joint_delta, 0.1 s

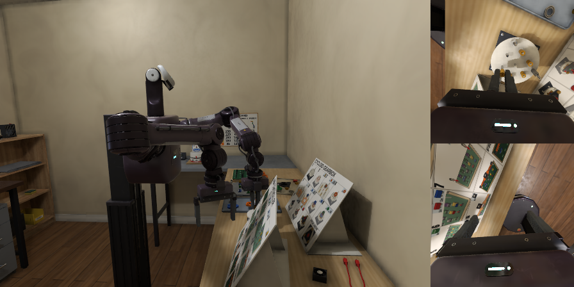R joints 137 71 -133 137 -82 11 -143, 334 -281 164, 0 0 -100, -92 -40 0, 110. L joints 104 8 -113 88 -69 15 95, 476 -3 103, 0 0 -100, 97 25 0, 11. Torso joints 690. Base. Camera 430 -1085 545, -11 98 -15, 99 11 -3

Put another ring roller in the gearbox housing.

L496501498500503496499489 B500500500
